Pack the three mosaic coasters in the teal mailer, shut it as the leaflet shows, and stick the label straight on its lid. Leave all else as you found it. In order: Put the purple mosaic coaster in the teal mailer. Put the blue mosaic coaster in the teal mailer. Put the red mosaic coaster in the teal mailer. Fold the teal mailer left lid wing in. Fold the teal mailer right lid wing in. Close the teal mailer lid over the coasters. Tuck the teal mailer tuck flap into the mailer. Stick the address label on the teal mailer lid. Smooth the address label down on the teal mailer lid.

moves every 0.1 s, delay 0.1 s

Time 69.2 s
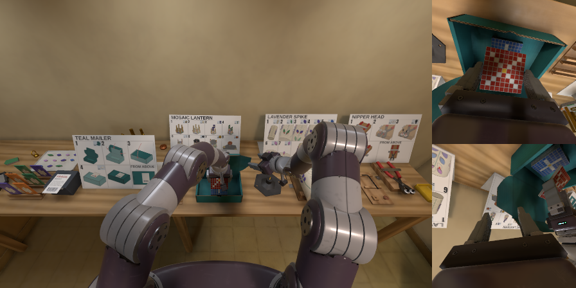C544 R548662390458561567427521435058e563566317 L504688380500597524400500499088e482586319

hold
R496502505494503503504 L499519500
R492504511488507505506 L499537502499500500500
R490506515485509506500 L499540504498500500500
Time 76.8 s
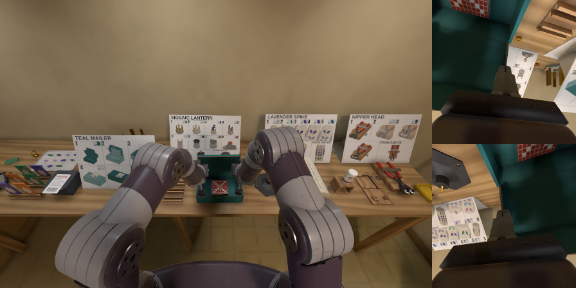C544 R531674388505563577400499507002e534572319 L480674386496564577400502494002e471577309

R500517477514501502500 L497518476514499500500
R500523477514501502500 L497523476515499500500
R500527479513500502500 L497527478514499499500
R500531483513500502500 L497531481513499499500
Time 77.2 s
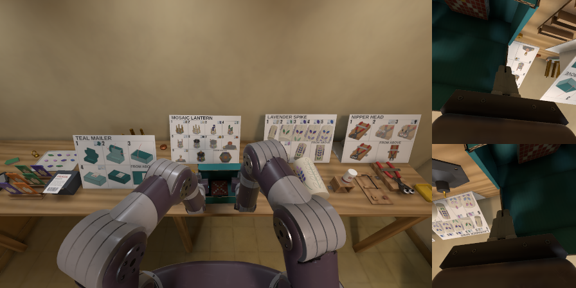C544 R531680380505541591400497507002e529588324 L481681378497541591400504495002e475591309

R500533486513499502500 L496533484513500499500
R500532490512499502500 L496531488512500499500
R500527494509499501514 L496527492509500498500
R500518497503500501500 L496518495504499498500
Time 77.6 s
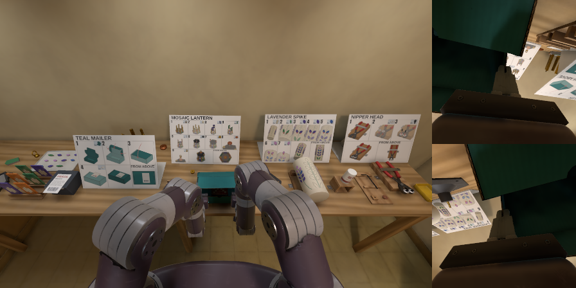C544 R531691375503520598400494504010e526612326 L480691373498520598400506497002e478612310

R500508500499500501500
hold
R499499496
R499498485
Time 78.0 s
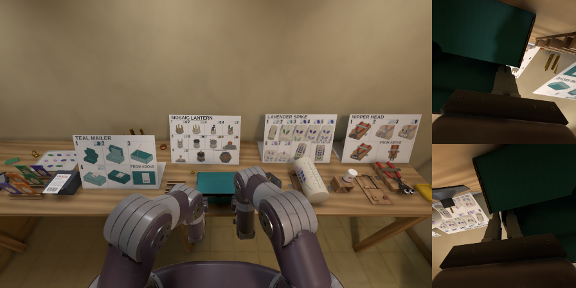C544 R531693374503520598400493504016e526613325 L480692373498518598400507497002e478615310

R499498473
R499497468
R499498470
R500499480
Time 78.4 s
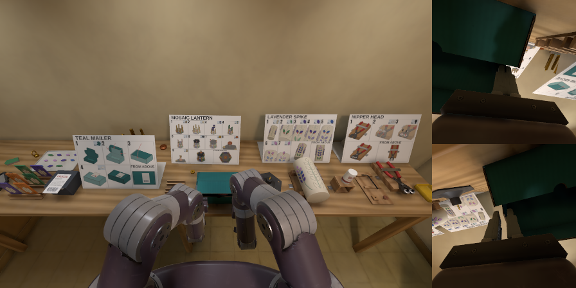C544 R531693363503521598400493504016e522614322 L480692373498518598400507497002e478615310

R500499490
hold
hold
hold
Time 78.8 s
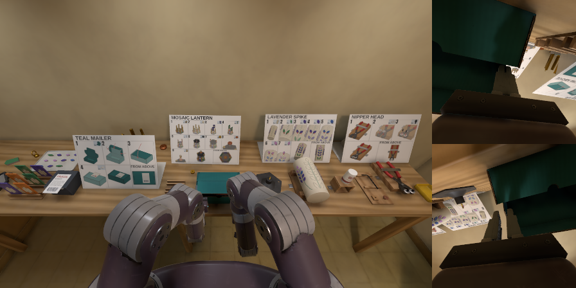C544 R531692360503521598400493504016e521615321 L480693373498518598400507497002e478614310

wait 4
R510498501498493498493
R521497501495486496490
R527496500494483496500
R525494501495482497495
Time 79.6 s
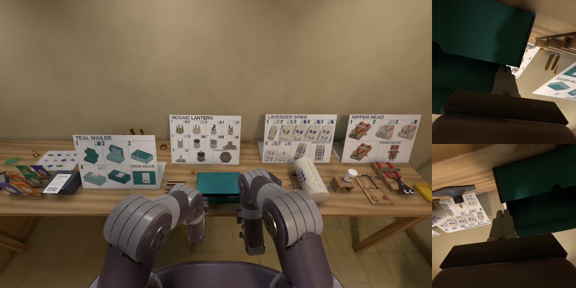C544 R537692361492526596400497492002e543611326 L480693373499518598400507497002e479615310

R518488504494482497500
R512482507493482496500
R505477511492482495500
R500473515491483495500
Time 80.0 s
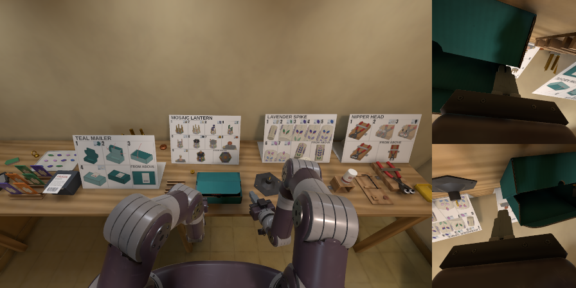C544 R544687363471535589405500469000e565597324 L480693373498518598400507497002e478615310

R498471516490483495500
R498472516490483495500
R496476516490483495500
R492481517490484494500
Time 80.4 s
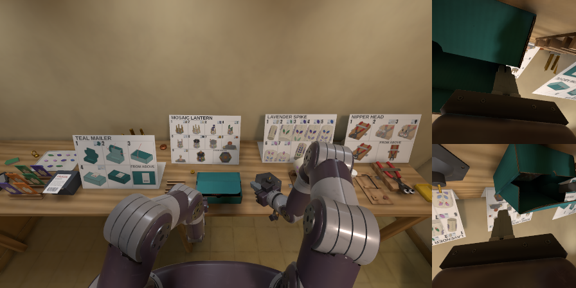C544 R544676370454549574415501447000e567577319 L480693373498518598400507497002e478615310

R484487520492484493500
R477494523494483492500
R470501524495483492500
R466505525495484492500
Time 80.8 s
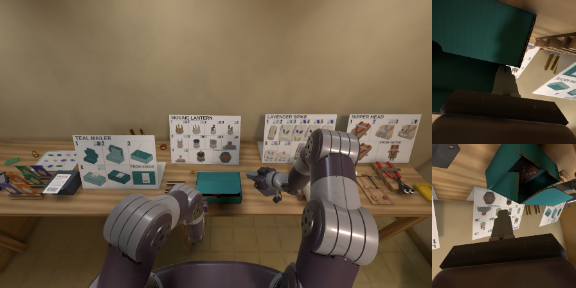C544 R536672379444561556430502428000e561573322 L480693373498518598400507497002e478614310

R465507525495484492500
R465507526495484492500
R465507525495484492500
R465507525496484492500
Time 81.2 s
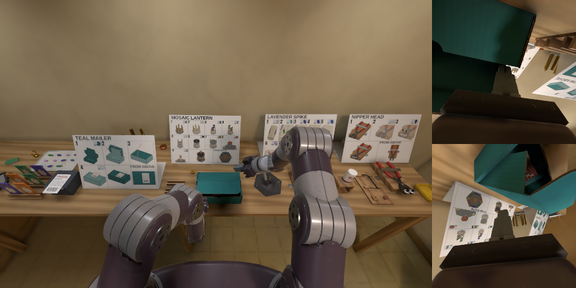C544 R522675390440571537450502414000e552579329 L480693372498518598400507497002e478614309

R465507525496484492500
R467509523495484492500
R474515512496487494500
R482521499498492496500
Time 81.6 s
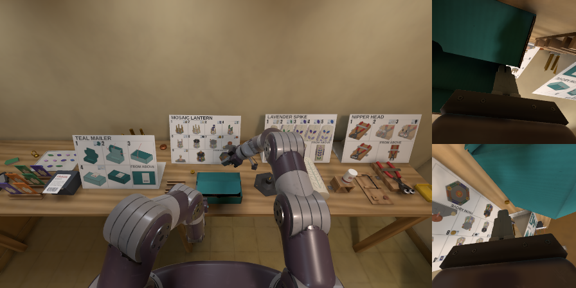C544 R508679400443580517471501404000e543591336 L480693372498518598400507497002e478614309

R491525488499496498500
R498525483
R500518485
R501511490 L499503500497499500514
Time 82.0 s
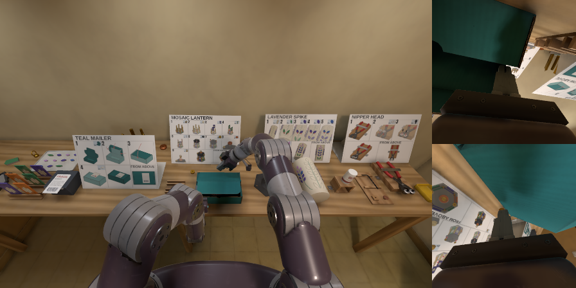C544 R505689396444582513477499403000e541595337 L480693372498518598400507497002e478614309

R500505494
hold
hold
L500499496e498497496
